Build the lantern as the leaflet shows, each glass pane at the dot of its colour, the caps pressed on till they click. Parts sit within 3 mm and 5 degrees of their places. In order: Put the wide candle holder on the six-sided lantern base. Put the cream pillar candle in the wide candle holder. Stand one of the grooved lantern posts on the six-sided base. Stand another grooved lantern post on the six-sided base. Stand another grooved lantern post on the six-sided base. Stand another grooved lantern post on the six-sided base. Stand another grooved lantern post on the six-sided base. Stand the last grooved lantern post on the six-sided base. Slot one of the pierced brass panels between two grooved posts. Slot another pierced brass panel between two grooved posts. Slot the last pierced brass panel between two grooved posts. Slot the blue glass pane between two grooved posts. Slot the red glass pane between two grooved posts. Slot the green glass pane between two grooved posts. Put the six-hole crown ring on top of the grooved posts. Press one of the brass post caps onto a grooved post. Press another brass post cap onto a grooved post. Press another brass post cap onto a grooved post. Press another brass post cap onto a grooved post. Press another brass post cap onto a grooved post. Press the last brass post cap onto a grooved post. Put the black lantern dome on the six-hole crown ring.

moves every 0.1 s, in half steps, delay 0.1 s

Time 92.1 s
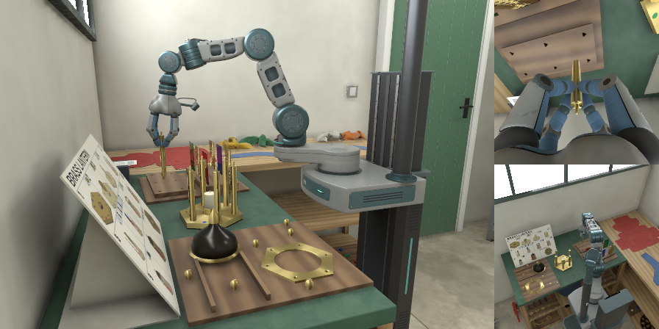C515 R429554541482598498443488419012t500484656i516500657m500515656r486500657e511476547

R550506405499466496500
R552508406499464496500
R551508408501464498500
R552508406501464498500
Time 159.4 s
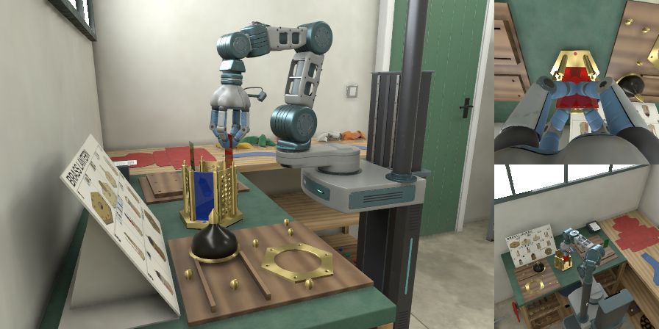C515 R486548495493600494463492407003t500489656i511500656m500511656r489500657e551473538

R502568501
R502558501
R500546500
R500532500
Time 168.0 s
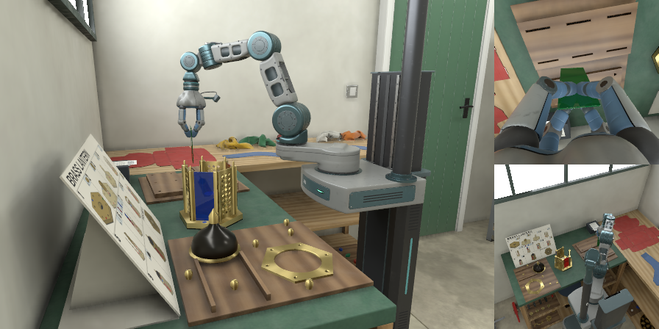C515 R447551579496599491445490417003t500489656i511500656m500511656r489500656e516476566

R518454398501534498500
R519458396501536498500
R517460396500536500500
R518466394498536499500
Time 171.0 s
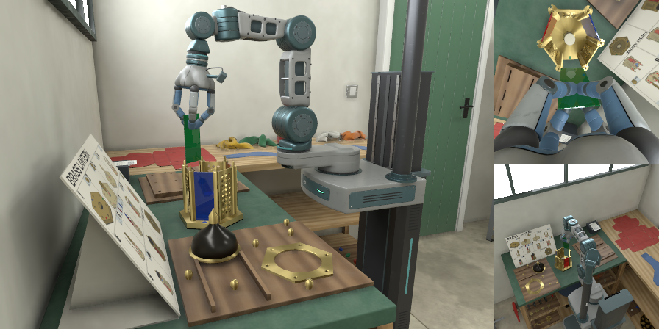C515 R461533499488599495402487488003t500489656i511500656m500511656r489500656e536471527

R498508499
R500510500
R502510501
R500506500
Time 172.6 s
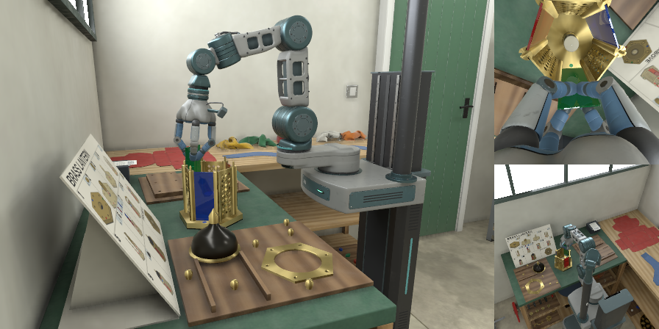C515 R461560498488599495402487488003t500489656i511500656m500511656r489500656e532471525

R500548500
R500534500
R500520500
R500514500
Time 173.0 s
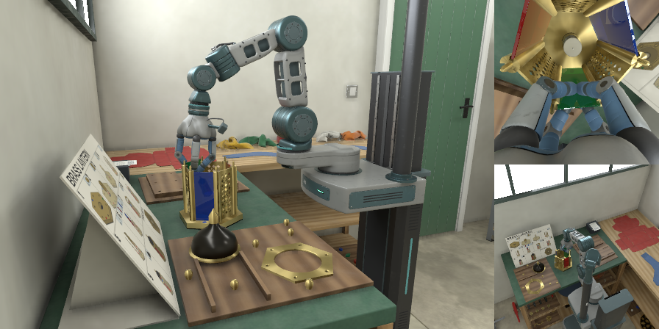C515 R460568498488599495402487488003t500489656i511500656m500511656r489500656e529472524

R502514501
hold
hold
hold
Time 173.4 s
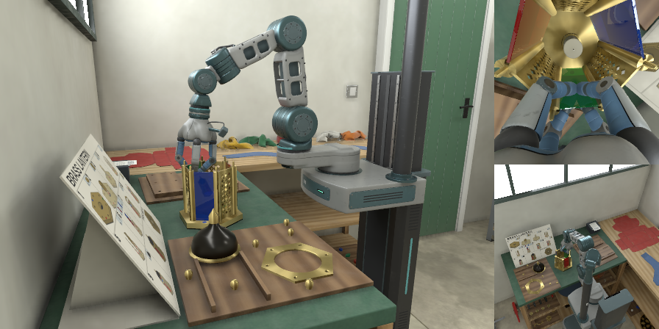C515 R461569498487599495402487488003t500489656i511500656m500511656r489500656e529472524

R500500500
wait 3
Rt500519488i469499477m501469476r530499478
Rt500508496i486500492m500486492r514500492
Rt500499500i501500500m500501500r499500500
Rt500497500i503500500m500503500r497500500
Rt500496500i504500500m500504500r496500500
Rt500496500i504500500m500504500r496500500
Ri503500500m500503500
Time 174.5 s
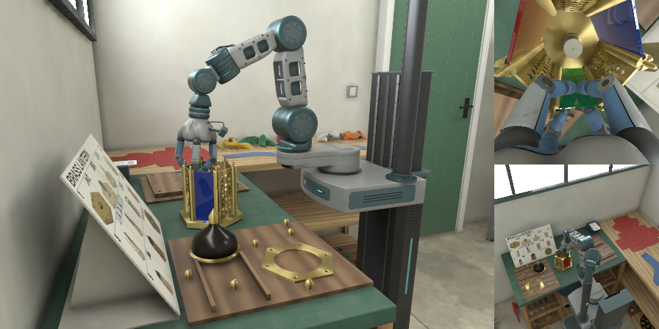C515 R461569498488599495402487488009t500486656i514500656m500514657r486500657e529472524

hold
Rt500498500i503500500m500503500r497500500
R500496500t500497501i503500501
R500488500i503500501m500503501r497500501
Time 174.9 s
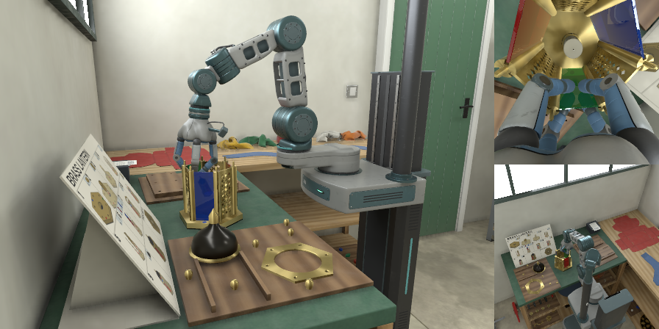C515 R461569498488599495402487488017t500482656i518500656m500518657r482500657e529472524

R500474500t500498501
R500460500
R500452500498500499500
R500450500t500496500i504500500m500504500r496500500
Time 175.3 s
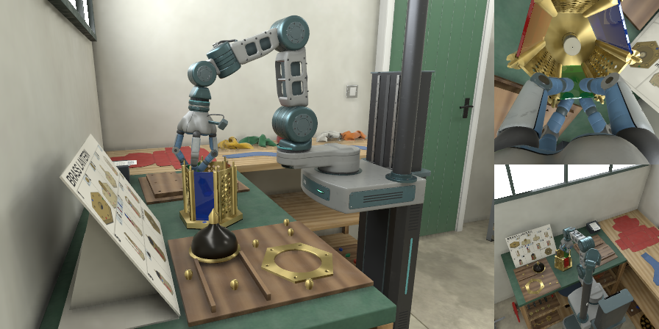C515 R461563498488599495402487488021t500480657i520500657m500520657r480500658e531472525

R504450495t500484500i516500500m500516500r484500500
R508452488501498498500t500475500i527500500m500527500r473500500
R518460479501496498500t500471501i535500500m500535500r465500500
R525468471501496498500t500463500i538500500m500538500r462500500
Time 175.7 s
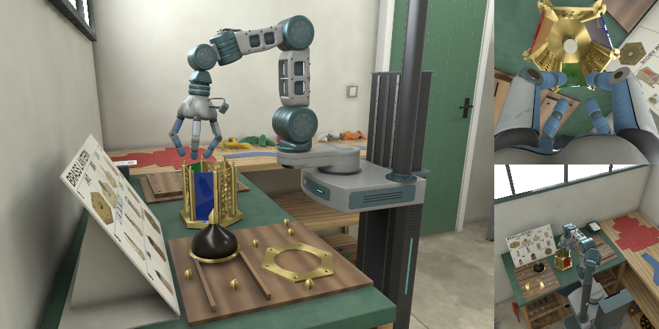C515 R462552497488599494402488487060t500460658i539500658m500539658r461500658e535471526

R535474459501494498500t500467499i533500499m500533499r467500499
R544480447501490496500t500478499i522500499
R548490440501490496500m500511499
R551498437501490496500
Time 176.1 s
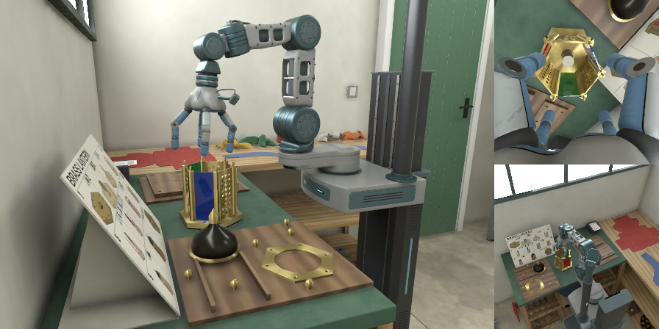C515 R470547487490599494402489481132t500424658i575500657m500575658r425500658e539471524

R553502438501490496500
R553504438501490496500
R554508436501490496500
R552512435501488496500
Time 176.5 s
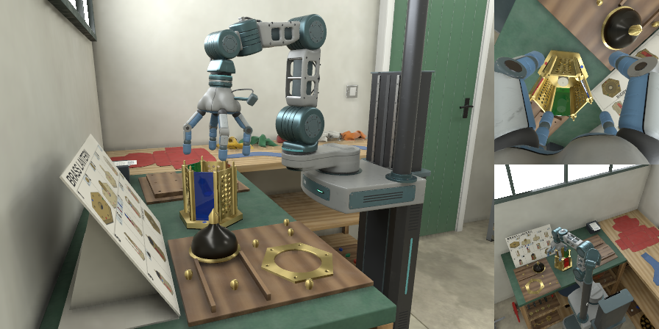C515 R483548472493600495404492474136t500423658i577500657m500577657r423500657e543471520

R549520437501488496500
R549526439501490496500
R548532440501492496500
R546536442501492496500
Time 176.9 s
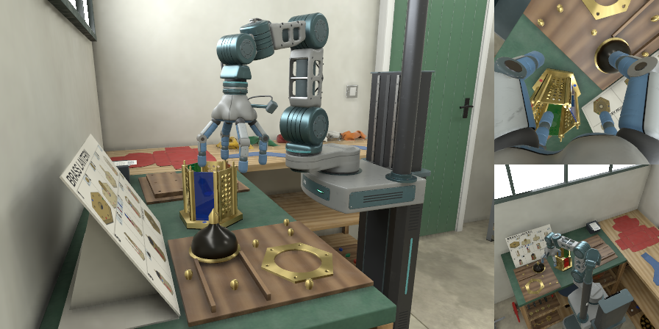C515 R492552460495600496406494467136t500423658i577500657m500577657r423500657e543471515

R546538442501490496500
R547538444501490496500
R547540444503492499500
R547540444503492499500
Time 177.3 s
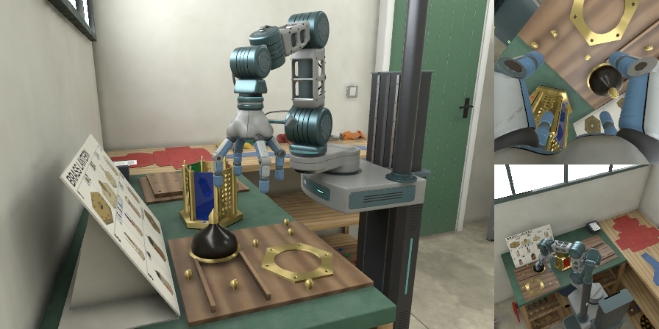C515 R502561448498600498408498461136t500423658i577500657m500577657r423500657e542472506

R547540444501490498500
R546542446501490498500
R548542447501490498500
R548542447501490498500
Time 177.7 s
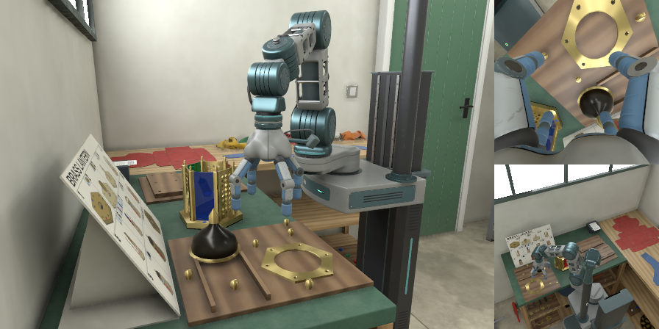C515 R512570436499600500411499455136t500423658i577500657m500577657r423500657e542473496

R546542448500490500500
R543542449498490499500
R539538454498490499500
R533534465498492499500
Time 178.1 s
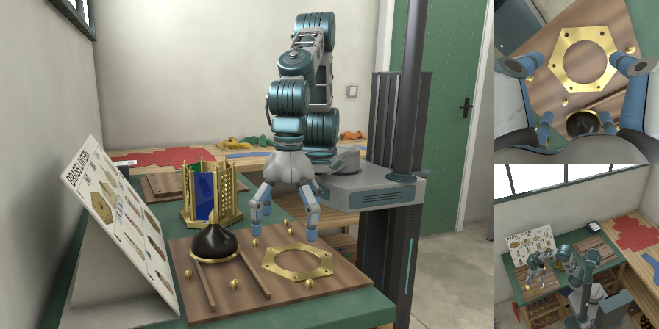C515 R523580424500600500415500448136t500423658i577500657m500577657r423500657e544476481

R521524477497494501500
R513516487
R506508496
R501504498
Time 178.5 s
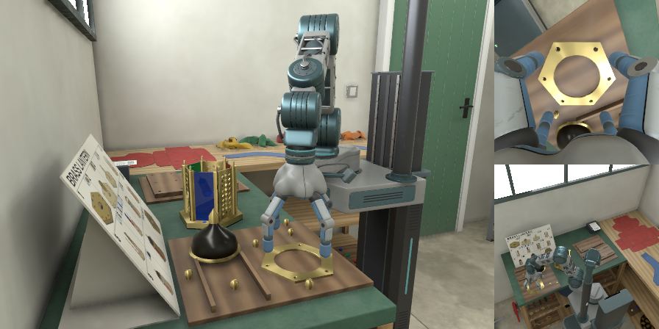C515 R526584421500600500416499445136t500423658i577500657m500577657r423500657e544478478

hold
hold
R499510502501500498500
R499522502
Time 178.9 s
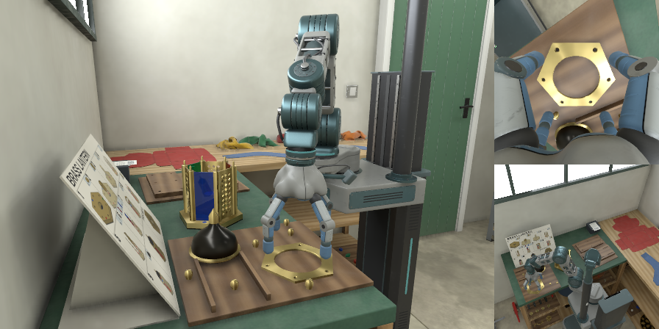C515 R526584420500600499416499445136t500423658i577500657m500577657r423500657e544478477

R498534499
R500538500
R500534500
R500524500
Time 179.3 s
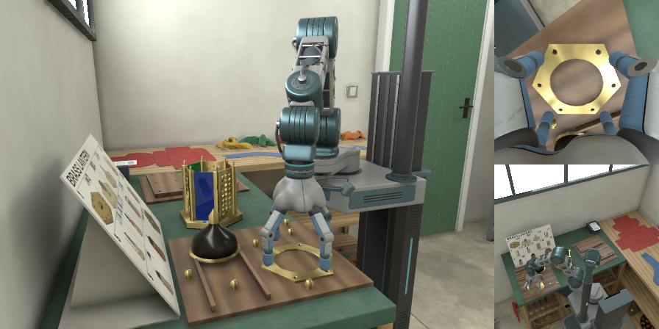C515 R526591421501600500416501445136t500423658i577500657m500577657r423500657e543480474

R500518500
R500514500
hold
hold
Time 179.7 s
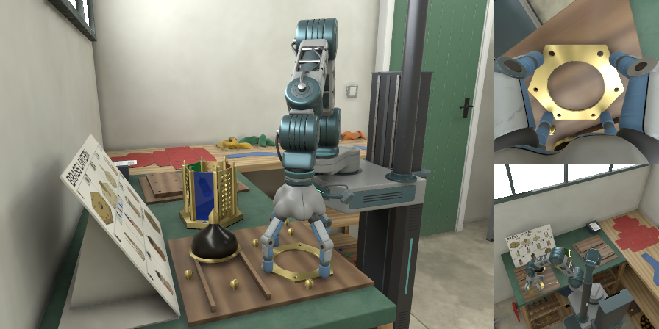C515 R526594420500600500416500445137t500422657i577500657m500578657r422500657e542481472

Rt500512500i487500500m500487500r513500500
hold
Rt500512500i487500500m500487500r513500500
Rt500505500i492500501m500492501r508500501
Rt500518500i474500500m500475500r527500500
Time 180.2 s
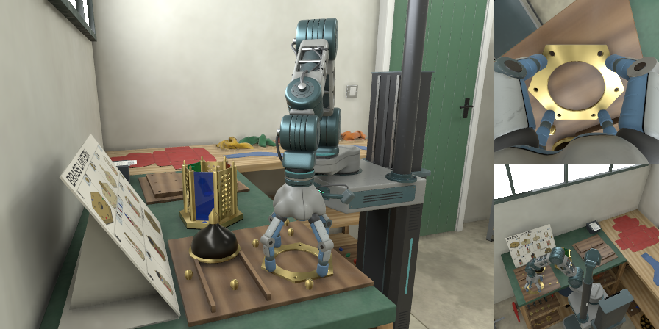C515 R526594420500600500416500445124t500428657i571500657m500571657r428500657e542481472

Rt500530499i456500495m500458496r544500496
Rt500534497i450500492m500452493r550500492
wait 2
R499490502
R499472502
R496442505
R492422512500502500500
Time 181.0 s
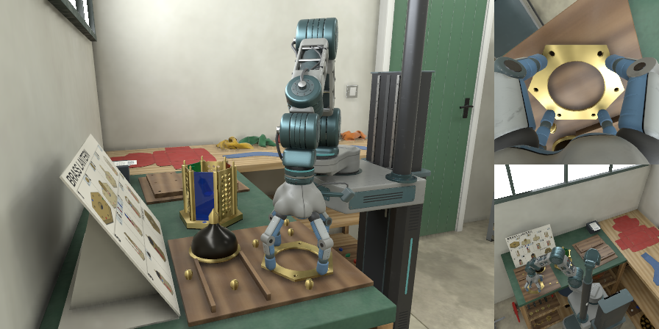C515 R526592421500600500416500445123t500428657i571500657m500570657r429500657e543480473

R481410523500506500500
R470410536500508500500
R459418551500510500500
R451428563502512501500
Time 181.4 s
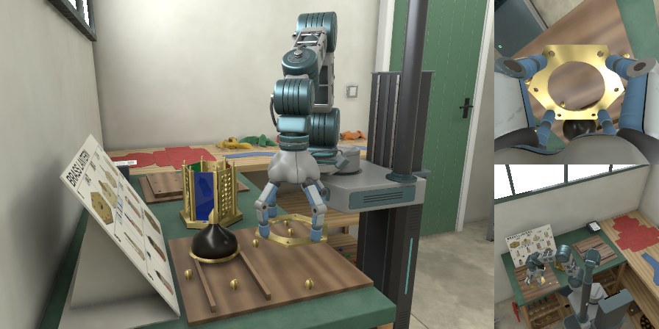C515 R521573427500600499414500449123t500428657i571500657m500570657r429500657e544474489

R446436570502514501500
R443442573501516498500
R442444575501518498500
R442446575502518501500
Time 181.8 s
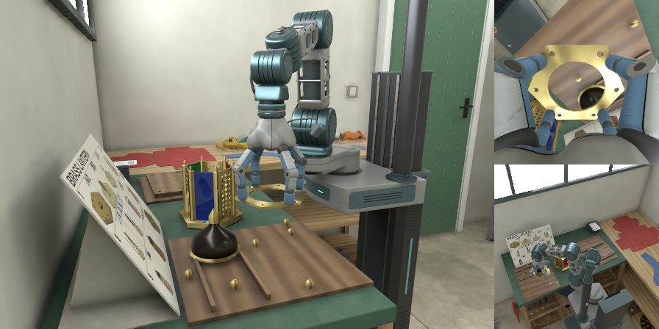C515 R510560441501600500409500458123t500428657i571500657m500570657r429500657e543472502

R443448573502518501500
R440450575500516500500
R437458578500516500500
R436470580502518501500
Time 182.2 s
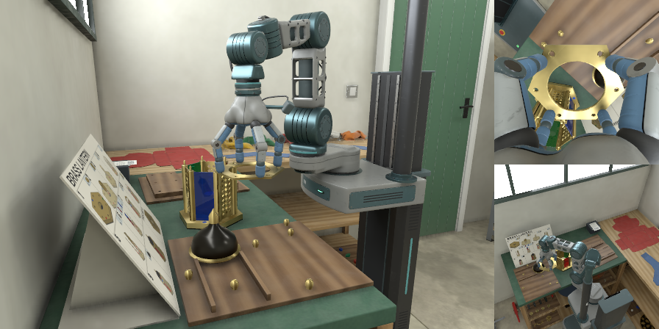C515 R497550457501600499405500470123t500428657i571500657m500570657r429500657e543471512

R436484581502518501500
R435494583500516500500
R434502585500514500500
R436506580500512500500
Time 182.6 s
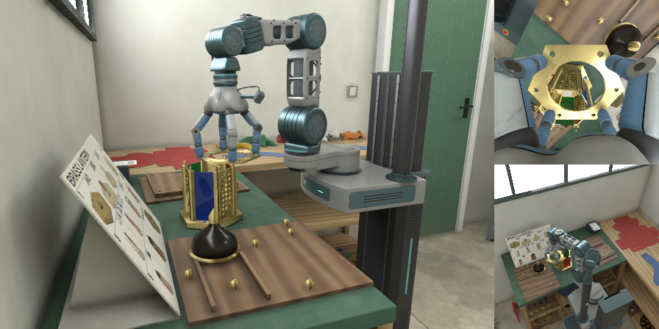C515 R484547475501600500402501482123t500428657i571500657m500570657r429500657e540471518

R445510566502508501500
R458512553502504501500
R476512532
R491512514
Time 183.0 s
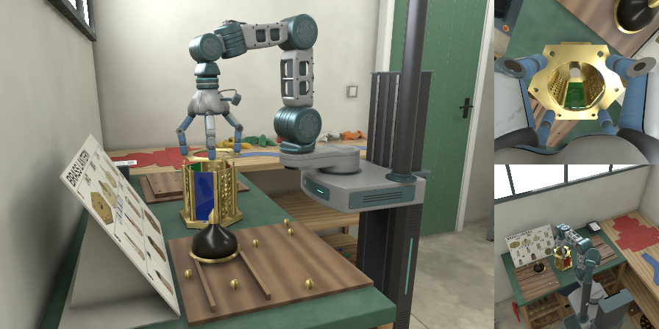C515 R474549487501600500401501486123t500428657i571500657m500570657r429500657e536471521

hold
R500500500
hold
R502498501500502500500
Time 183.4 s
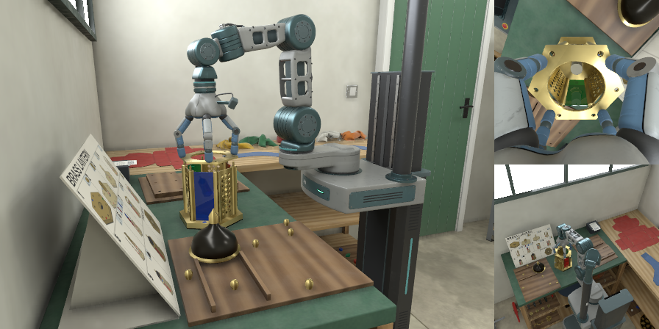C515 R472551489501600500401501486123t500428657i571500657m500570657r429500657e535471521

hold
hold
hold
R500502500499500502500
R500506500
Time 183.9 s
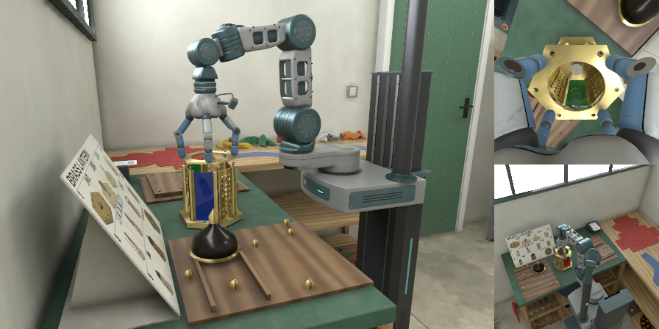C515 R472552489501600500401501487123t500428657i571500657m500570657r429500657e535471521

R500508500499500502500
R500508500
R502508501
R502508501
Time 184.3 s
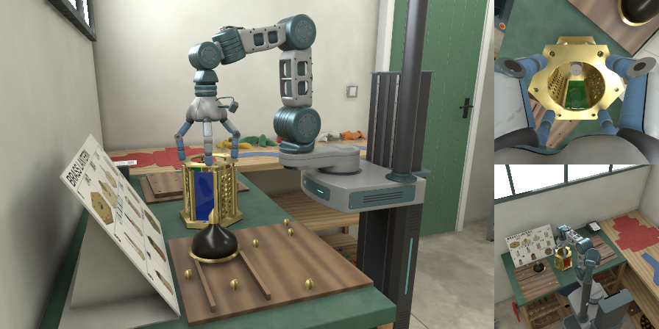C515 R472554489499600500401499487123t500428657i571500657m500570657r429500657e535471521

R500510500
R499510502
R499508502
R502508501
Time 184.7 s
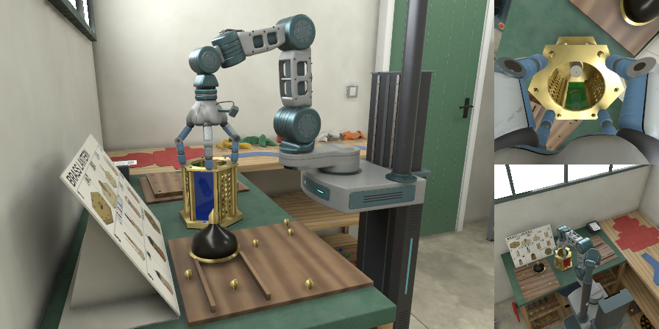C515 R472557489499600500401499487123t500428657i571500657m500570657r429500657e535471521

R502508501
R500498500
hold
hold
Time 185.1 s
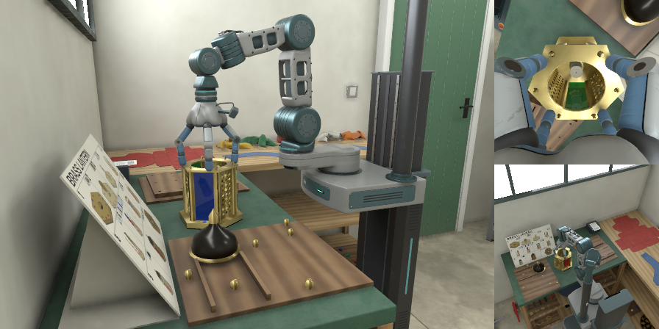C515 R472557489500600500401500487123t500428657i571500657m500570657r429500657e534471520

hold
hold
hold
hold
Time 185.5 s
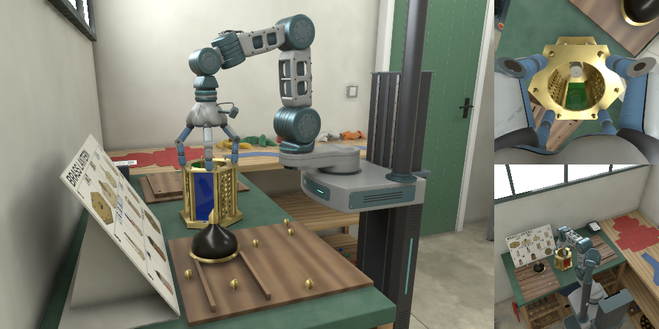C515 R472557489500600500401500487123t500428657i571500657m500570657r429500657e534471520

R500500500r550500492
Rt500526500i461500497m500462497r540500497
Rt500510501i484500501m500485501r517500501
Rt500498501i502500501m500503501r498500501
R500500500500500500500t500496500i505500500m500506500r495500500
Rt500495500i506500500m500507500r494500500
Rt500495500i507500500m500507499
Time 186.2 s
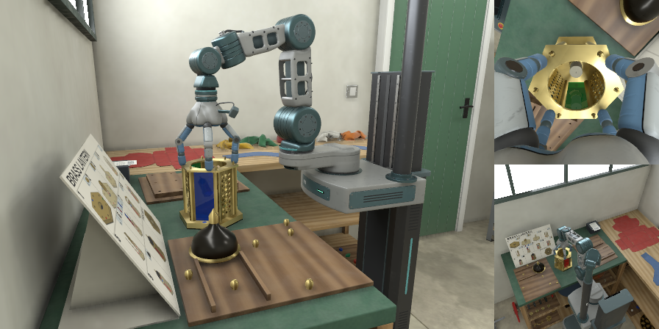C515 R472557489499600500401499487128t500426657i573500658m500573658r427500658e534471521

Ri505500500m500505499r496500500
Rt500498500i504500499m500504499r496500499
R502494501m500500499r497500500
R502486501t500502501i497500501m500495501r503500501
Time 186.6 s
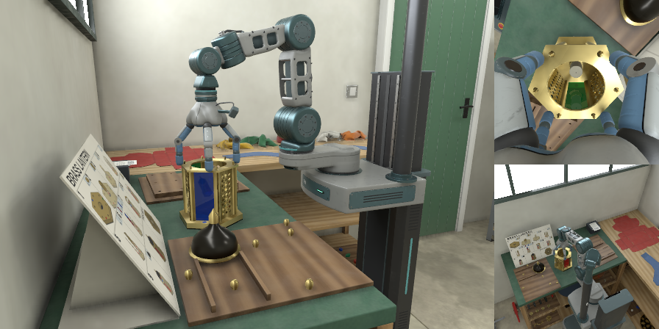C515 R472557489500600500401500487138t500422658i579500658m500579657r423500657e534471520

R500478500t500506501i490500502m500489502r511500502
R498474499t500511501i483500502m500483502r518500501
R502478494t500507499i493500499m500492499r506500499
R509484486t500509499i493500499m500492499r507500499
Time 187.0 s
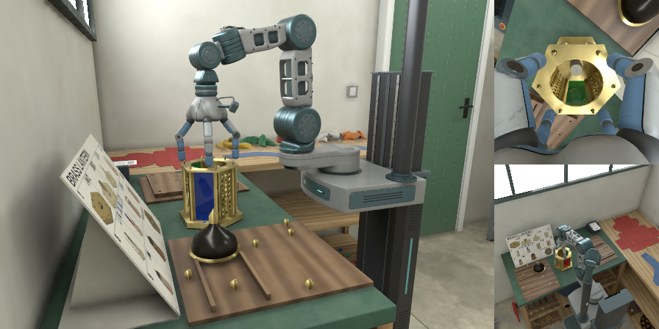C515 R472553489499600500401499487122t500428659i571500659m500569659r431500659e535471521

R516488472t500509499i492500499m500491499r509500499
R525488458t500511500i490500500m500488500r511500500
R535490442t500512500i489500500m500488500r511500500
R540492433t500512500i489500500m500488500r512500500
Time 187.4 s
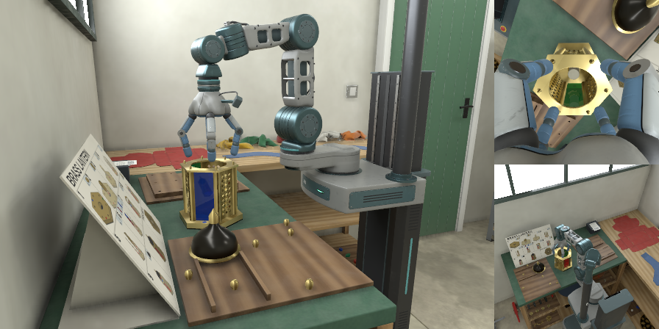C515 R477550482500600500401499487095t500442658i559500658m500556658r443500658e538471518

R542498428t500512500i488500500m500488500r512500500
R542502428t500512500i488500500m500488500r512500500
R542510428500502500500t500512500i487500500m500487500r513500500
R541516430t500512500i487500500m500487500r513500500
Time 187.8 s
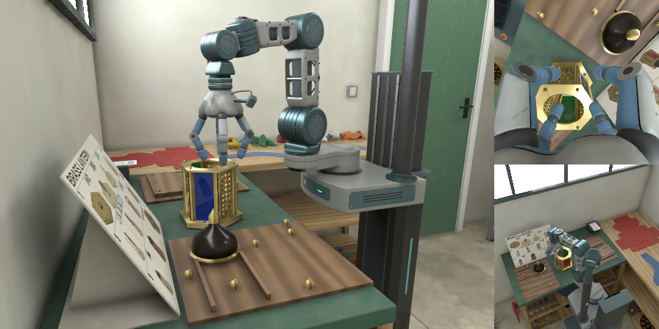C515 R484549469499600500401499487070t500455658i547500658m500544658r455500658e540471514

R541524432t500512500i487500500m500487500r513500500
R542530434498500499500t500512500i487500500m500487500r513500500
R542534434t500512500i486500500m500492500r512500500
R540532433t500506500i493500500m500494500r507500500
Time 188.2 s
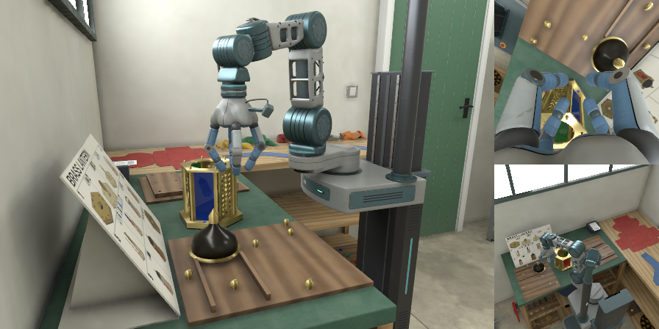C515 R493554454500600500401500489039t500470658i532500658m500528658r470500658e540472506

R540530433500502500500t500504499i494500499m500496499r505500499
R540530433t500508496i487500494m500486494r513500494
R540530433t500501500i498500499m500499499r502500499
R540530433t500504499i493500497m500494497r507500497
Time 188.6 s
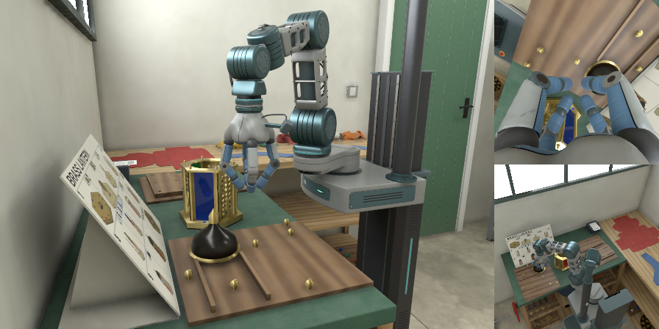C515 R502561440500600500401500490022t500479656i521500657m500520656r480500657e540473496

R542530434498502499500t500506497i490500495m500491495r510500495
R542530434t500498501i503500502m500504502r496500502
R540530433
R541530432
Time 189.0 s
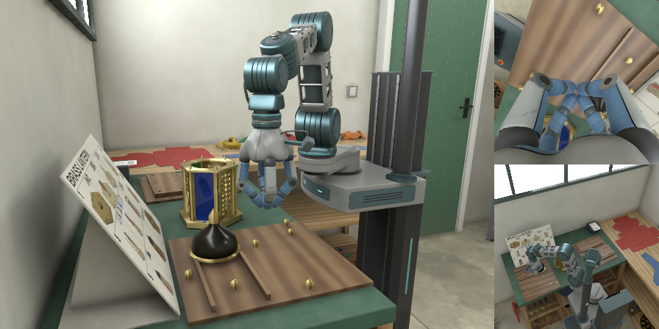C515 R511567425500600500400500491010t500484655i513500653m500513653r488500653e541476485

R542530434
R542530434
R539530435497502501500
R537532437
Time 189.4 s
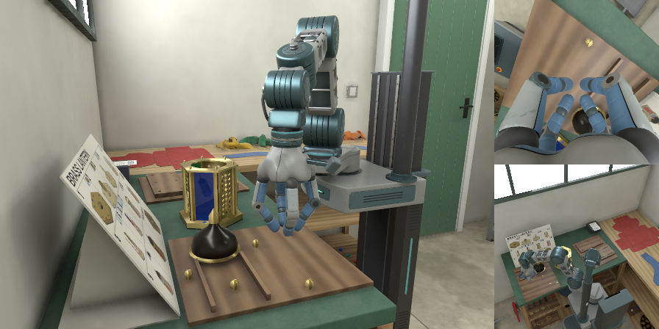C515 R519574411500600500400500491024t500479657i521500657m500521657r479500657e543480472

R534530444
R528526455500500500500
R519518470
R508514484
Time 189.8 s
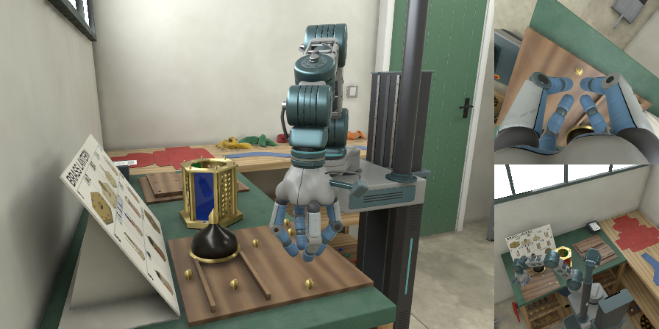C515 R527580399500600500400500492024t500479657i521500657m500521657r479500657e546486462

hold
R501502498
hold
hold
R502512501
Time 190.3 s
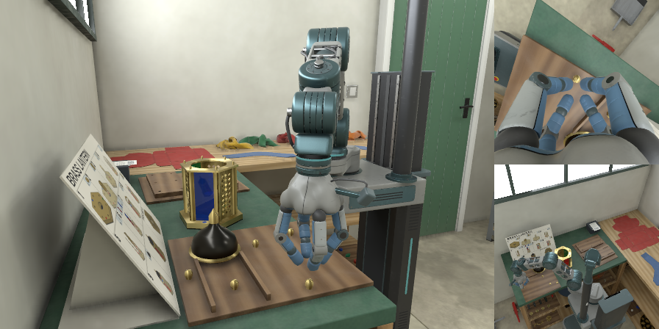C515 R528582396500600500400500492024t500479657i521500657m500521657r479500657e546488460

R502526501
R500544500
R500552500
R500546500
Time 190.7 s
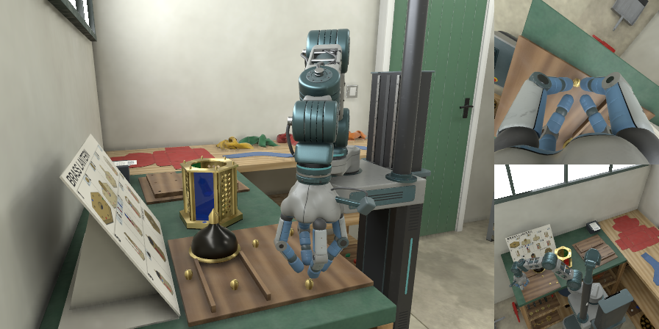C515 R528587396500600500400500492024t500479657i521500657m500521657r479500657e546489458

R500532500
hold
R499504502
hold
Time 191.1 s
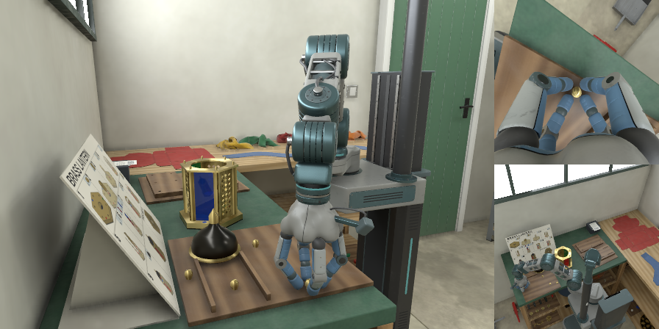C515 R528594396500600500400500492024t500479657i521500657m500521657r479500657e545492456

Rt500505500i495500500m500496500r505500500
hold
Rt500505500i495500500m500496500
Rt500504500i495500500m500496500r504500500
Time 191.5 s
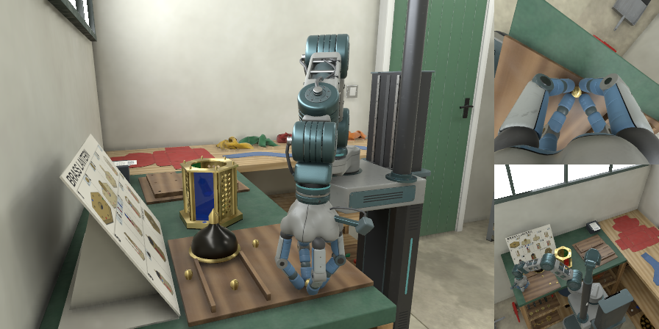C515 R528594396500600500400500492016t500483657i518500658m500518657r483500657e545492456

Rm500496500
Rt500505497i491500495m500493496r508500496
Rt500510494i483500490m500485491r516500491
Rt500512493i480500488m500482489r519500489
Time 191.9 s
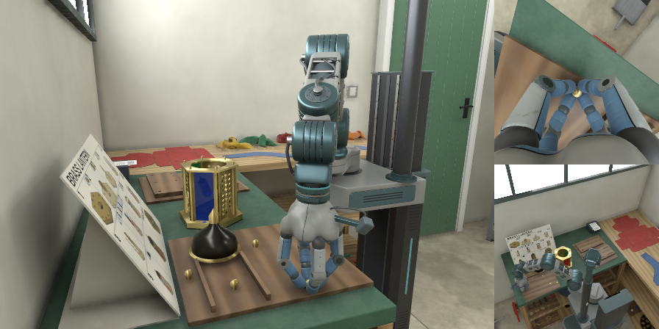C515 R528594396500600500400500492011t500486656i515500657m500515656r486500657e545492456

Rm500482490r518500489
Rt500512493i479500487m500480488r520500487
Ri478500487r521500487
Rt500512493
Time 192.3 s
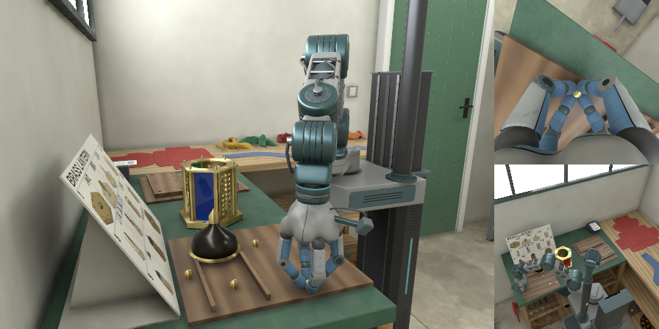C515 R528595396500600500400500492009t500487656i515500657m500515656r487500656e545492456

Rm500479488
hold
R499494502
R496484505
R485474520
